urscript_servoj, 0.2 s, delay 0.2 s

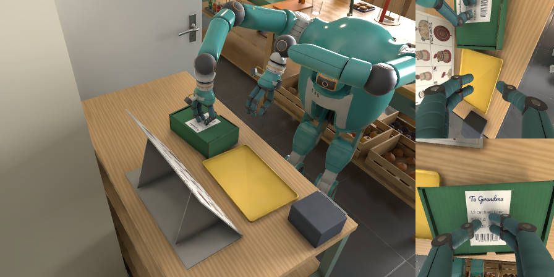R joints 118 56 -111 66 -61 75 -56, 600 -264 90, 0 -1 -100, -12 -99 1, 12, tips 0 -14 144, 12 15 145, -12 15 146. L joints 116 26 -72 86 -103 89 -102, 522 -90 175, 43 -5 -90, -89 11 -43, 39, tips 0 28 145, 12 -28 147, -12 -27 147. Torso joints 454. Base. Camera 1369 420 888, -57 -49 -65, -66 75 2
servoj([2.0523, 0.9712, -1.9304, 1.1575, -1.0671, 1.3147, -0.9824]) # right
rq_move(230) # right
set_thumb([0.000, -0.014, 0.144]) # right
set_index([0.012, 0.015, 0.145]) # right
set_middle([-0.012, 0.015, 0.146]) # right
servoj([2.0198, 0.4617, -1.2548, 1.4997, -1.8042, 1.5456, -1.7846]) # left
rq_move(177) # left
set_thumb([0.000, 0.028, 0.145]) # left
set_index([0.012, -0.028, 0.147]) # left
set_middle([-0.012, -0.027, 0.147]) # left
set_torso([0.454])
set_base([0.000, 0.000, 0.0000])

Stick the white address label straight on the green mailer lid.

servoj([2.0657, 0.9785, -1.9276, 1.1632, -1.0641, 1.3368, -0.9814]) # right
rq_move(238) # right
set_thumb([0.000, -0.010, 0.143]) # right
set_index([0.012, 0.012, 0.145]) # right
set_middle([-0.012, 0.011, 0.144]) # right
servoj([2.0297, 0.4633, -1.2509, 1.4994, -1.8025, 1.5518, -1.7851]) # left
rq_move(176) # left
set_thumb([0.000, 0.029, 0.145]) # left
set_torso([0.453])
set_base([0.000, 0.000, 0.0002])
